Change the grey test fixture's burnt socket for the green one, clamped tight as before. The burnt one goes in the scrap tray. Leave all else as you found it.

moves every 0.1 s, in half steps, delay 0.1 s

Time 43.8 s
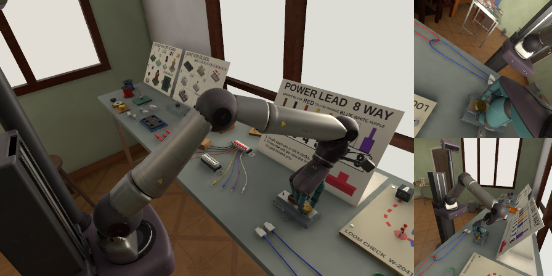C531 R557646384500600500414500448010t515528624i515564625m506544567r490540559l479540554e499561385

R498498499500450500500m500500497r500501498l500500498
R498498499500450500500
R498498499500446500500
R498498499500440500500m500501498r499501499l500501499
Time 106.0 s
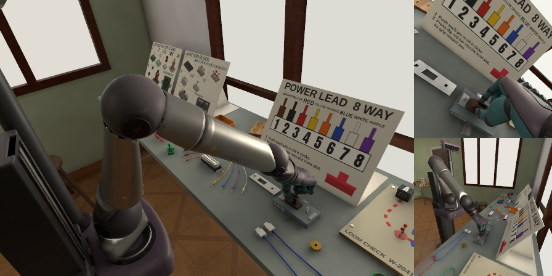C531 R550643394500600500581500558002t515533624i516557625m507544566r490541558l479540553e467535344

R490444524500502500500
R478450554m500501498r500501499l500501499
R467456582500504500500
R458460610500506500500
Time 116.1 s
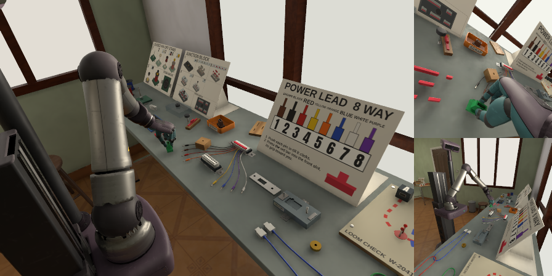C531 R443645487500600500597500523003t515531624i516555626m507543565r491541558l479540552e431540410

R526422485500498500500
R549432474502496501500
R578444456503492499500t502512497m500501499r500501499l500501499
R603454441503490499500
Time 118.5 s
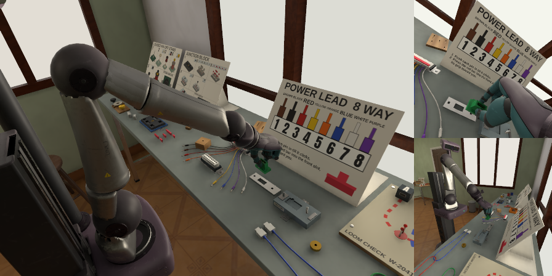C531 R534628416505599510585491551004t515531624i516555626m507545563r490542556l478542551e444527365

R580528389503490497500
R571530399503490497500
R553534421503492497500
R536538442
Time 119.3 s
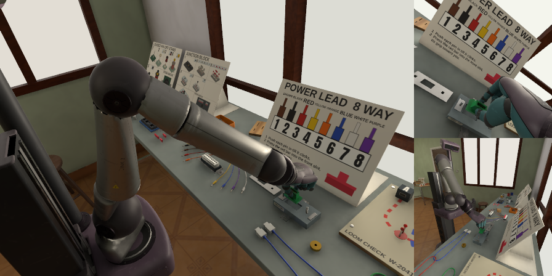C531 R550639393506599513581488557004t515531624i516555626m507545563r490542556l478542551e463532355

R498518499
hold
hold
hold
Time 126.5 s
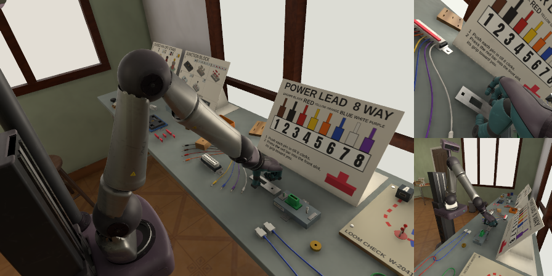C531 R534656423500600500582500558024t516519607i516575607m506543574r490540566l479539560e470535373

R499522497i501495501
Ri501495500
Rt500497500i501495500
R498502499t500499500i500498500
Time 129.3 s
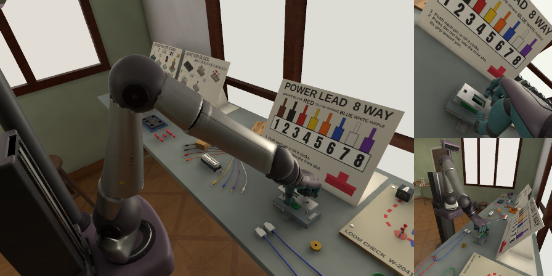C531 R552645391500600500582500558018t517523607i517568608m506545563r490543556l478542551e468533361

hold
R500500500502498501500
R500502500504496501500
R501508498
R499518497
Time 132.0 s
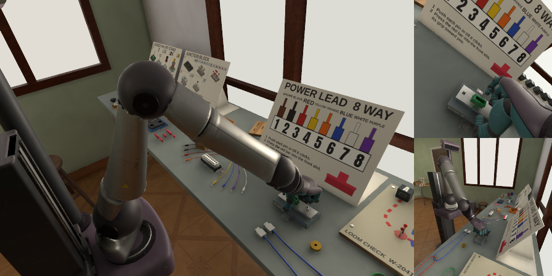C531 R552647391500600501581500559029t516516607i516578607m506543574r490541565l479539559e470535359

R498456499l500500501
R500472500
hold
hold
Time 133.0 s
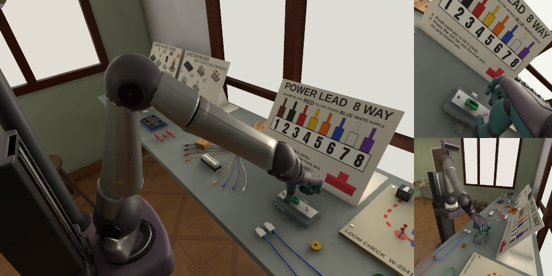C531 R553642391500600500581500559032t516515610i515581612m506544574r490540566l478539560e466533361

Rt500478507i501515506
Ri501509500
Rt498494499
hold
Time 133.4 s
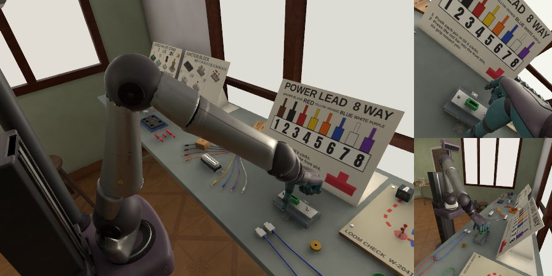C531 R553642391500600500581500559071t516489623i515605624m506544574r490540566l478539560e466533361

hold
R499494489501488498500t500511501i500489501
R499492477500474500500i500489502
R503492453500448500500t500514501i500486501
R506494430500424500500t500512500i500487500
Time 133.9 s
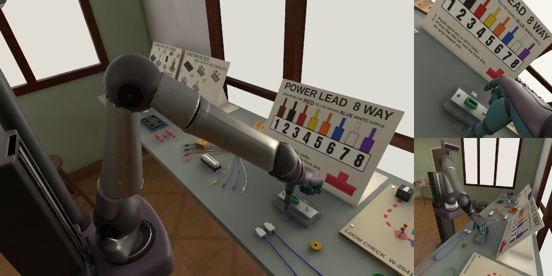C531 R553641389500600500576500565056t516498624i515595625m506544574r490540566l478539560e467533358

R509496408502400501500t500512500i500489500e564538434
R509498396502386501500t500502500i500501500
R508498391502380501500t500505500i500496500m500500499r500500499l501500499
R506500392502384501500m500500501r499500500l501500500
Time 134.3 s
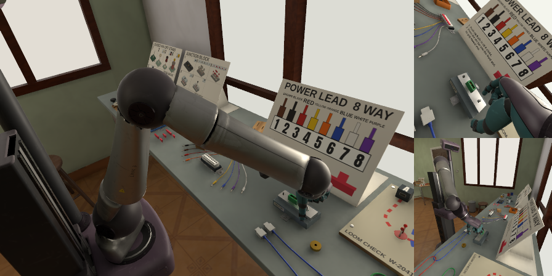C531 R554641376500600499531500595041t515509625i515586626m506544574r490540566l478539560e478540348

R505502407502402501500t500503500i500496500m500500501
R503508427501424503500t500499500r500500501
R501520452499450502500t500504500i500495500m500500499r500500499l500500499
R500532475499472502500t500502500i500498500r500501500l500500499
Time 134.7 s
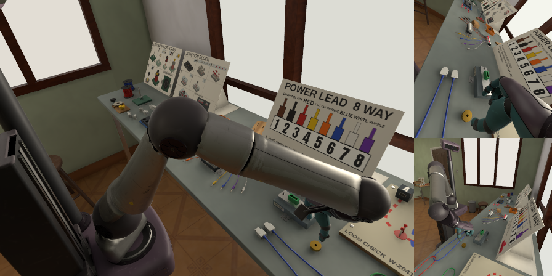C531 R555641361500600501479499598035t515512625i515581626m506544575r490540566l479539560e488549341

R499538489t500504500i500496500
R497538497t499500500i500501500r500500501l500500501
R498530499m500500501
R498520499t500499500
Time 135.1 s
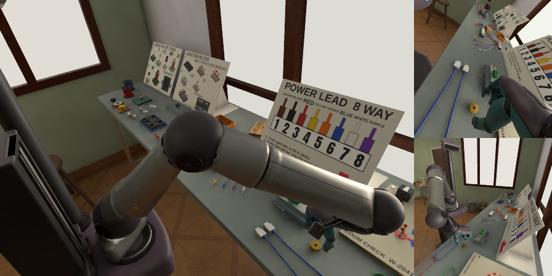C531 R556647359500600501471499596030t515515625i515577626m506544574r490540566l479539559e491552340

hold
hold
hold
R497500501
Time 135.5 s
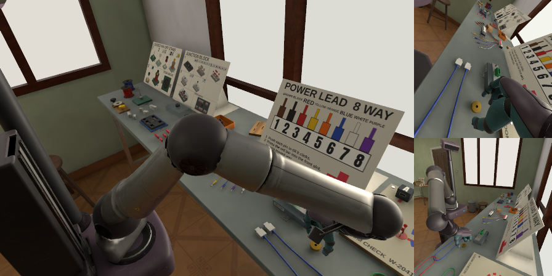C531 R556649359500600500471500596032t515514625i515579626m506544575r490540566l478539560e492553339

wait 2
R497508501t500505500i500495500
R496518501
R496528501t500505500i500494500
R496528501t500505500i500494500
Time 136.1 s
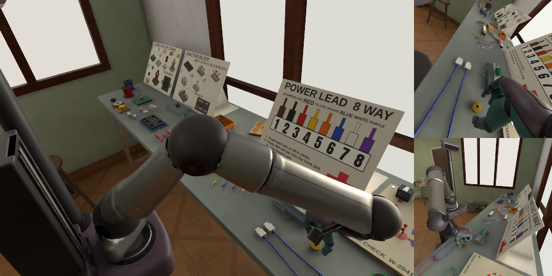C531 R555651359500600500471500596027t515517625i515575626m506544575r490540566l478539560e492554339

Rt500505500i500494500
R497510501t500505500i500494500
Rt500505500i500494500
Rt500505500i500494500
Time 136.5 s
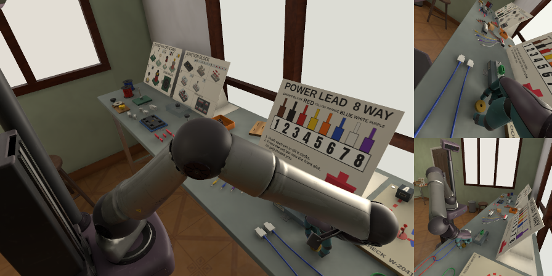C531 R555654359499600500471500596018t515523625i515568626m506544575r490540566l478539560e494555339

R498500499t500506500i500493500
Rt500501499i501493499
Rt500505499m500500499r500500499l501500499
Rt500509498i501490497m500500497r500500497l501500498
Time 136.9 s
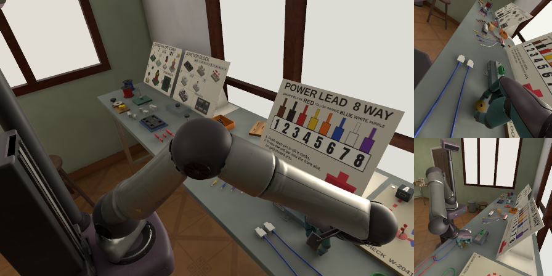C531 R555654360499600501471499596013t515526625i515564627m506544575r490540566l478539560e494555339

Rt501514497i501488496l501500497
Rm500500497r500500497
Rm500500497r500500497l501500497
R498498499m500500497r500500497
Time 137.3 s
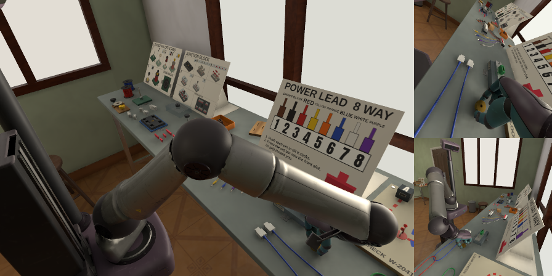C531 R555654359499600500471499596011t515527625i515563626m506544571r490540563l479539557e494555339

R498492499t501512497m500500497r500500497l500500498
R498480499m500500497r500500497l500500498
R498458499
R499436502500496500500m500500497r500501498l500501498
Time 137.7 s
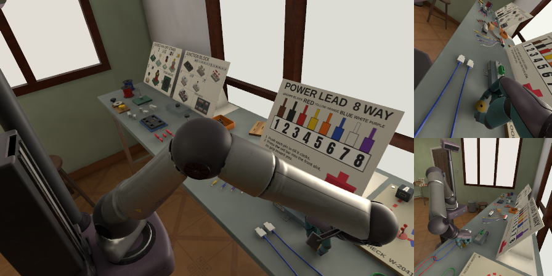C531 R555654359499600500471500596011t515527625i515563626m506544568r490540560l479539554e493555339

R499424510500486500500
R499424521500470500500m500500497r500501498
R500444546500436500500r500501499l500501499
R502464570500400500500
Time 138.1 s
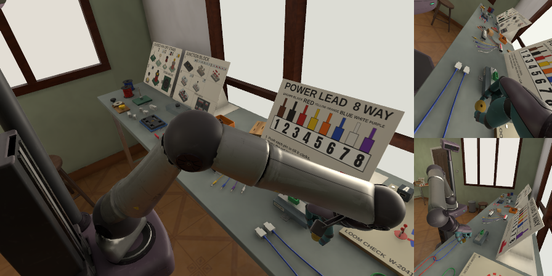C531 R555643360500600500465500594011t515527625i515563626m506544565r490541558l479540552e491552340

R504484590500372500500
R504494598500360500500m500501499r499501499l500501499
R503500594500368500500
R501506580499386502500e542542590
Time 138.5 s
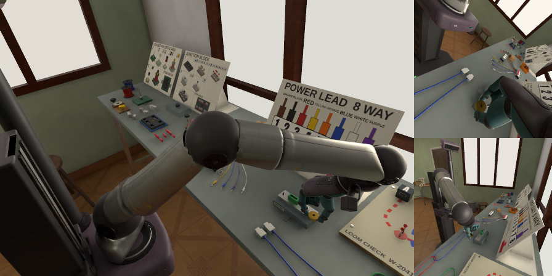C531 R556639375500600500412500548012t515527625i515563626m507545563r490542556l478542551e502560352

R501510555499420502500
R500514534497452501500
hold
hold
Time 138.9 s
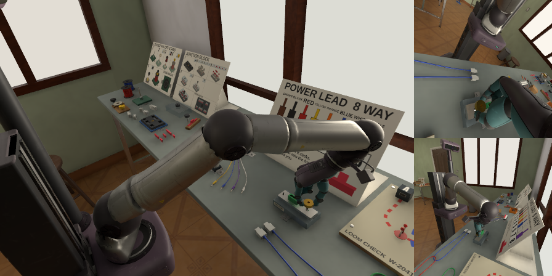C531 R557641384499600500400499506012t515527625i515563626m507545563r490542556l478542551e505564361

hold
hold
R498500499t501513496i502487496r500501500
R498502499t501514496
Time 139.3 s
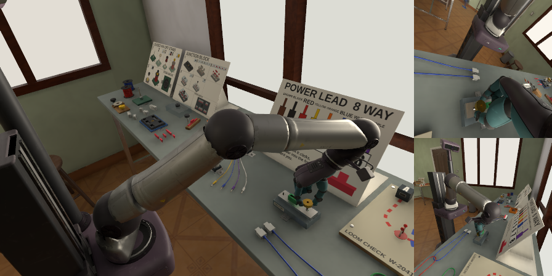C531 R557641384499600499400499504012t515527625i515563626m507545563r490542556l478542551e505564361

R498508499
R498512499
R498516499
R498516499
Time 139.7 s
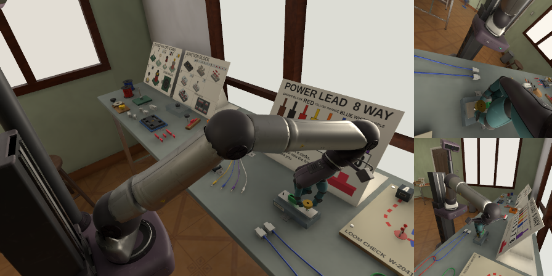C531 R557643384499600499400499504012t515527624i515563626m507545563r490543556l478542551e506565361

R500512500501504498500
R501506498501510498500
R501502498503522499500
R500500500500540500500
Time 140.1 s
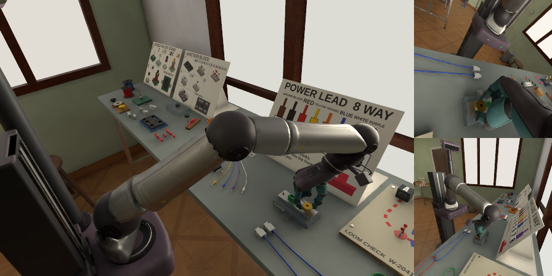C531 R557645384500600500400500507011t515528624i515564626m507545563r490543556l478542551e506565361

R500500500500576500500
R500500500500614500500
R500498500501640498500
R500498500503652499500
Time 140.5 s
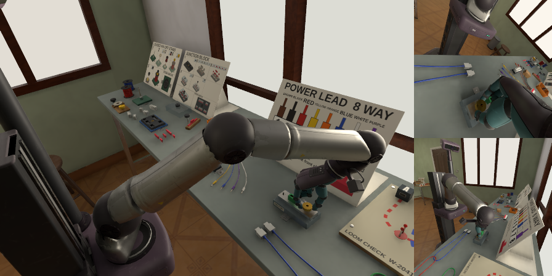C531 R557645384500600499412500548011t515528624i515564626m507545563r490543556l478542551e502561354

R500498500503658499500
R500498500502660501500
R499498497502660501500
R499498497503658499500e397416519
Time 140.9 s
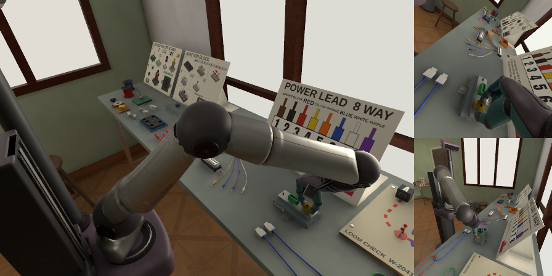C531 R557645384500600500469500595011t515528624i515563626m507545563r490543556l478542551e493551349

R499498497501658498500
R497500497501656498500
R497498497499638497500
R497498497499618497500
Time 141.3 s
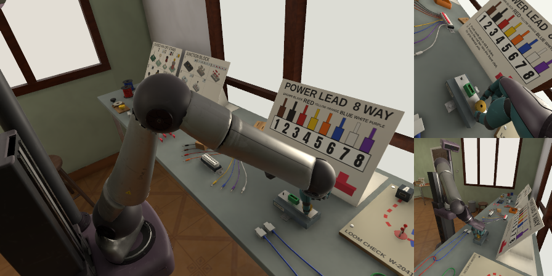C531 R557645384499600500553500585012t514527624i515563625m507545563r490543556l478542551e477539353

R497500497498602499500
R497500497498590499500
R496500499499580497500e468492599
R498500499499570497500t503512497
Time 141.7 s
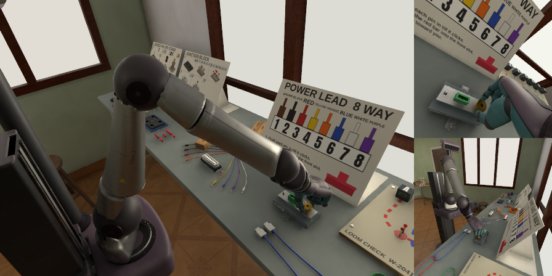C531 R557645384499600500593501537011t514528624i515564626m507545563r490543556l478542551e468534365

R498500499499566497500e472510617
R498500499498564499500
R497500501497570501500e470536650
R497500501497578501500
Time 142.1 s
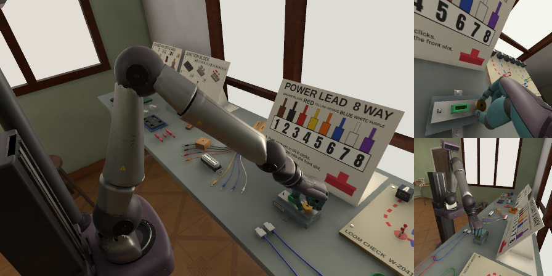C531 R557645384500600501600500499011t515528624i515564626m507545563r490543556l478542551e464534383

R498500499496584501500
R498498499496596501500
R497496501496616501500
R499496502496636501500
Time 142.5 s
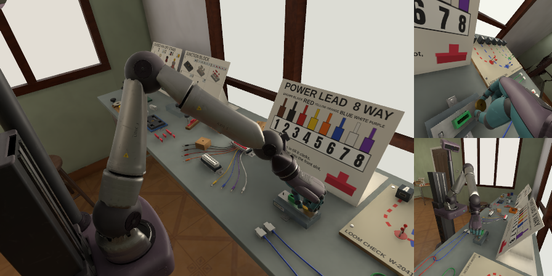C531 R557645384499600502589501455011t516528624i515564626m507545563r490543556l478542551e460544409

R499496504496650501500
R499498504496656501500
R497498503496658501500
R497498501497658503500
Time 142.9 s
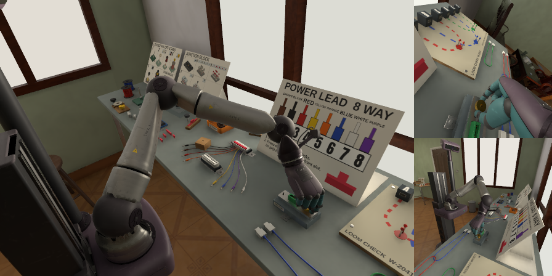C531 R557645384501600502521502402011t515528624i515564626m507545563r490543556l478542551e467574433

R497498501497658503500
R497500501499656504500
R497500501501656504500e631522402
R497498501500638506500e608498396
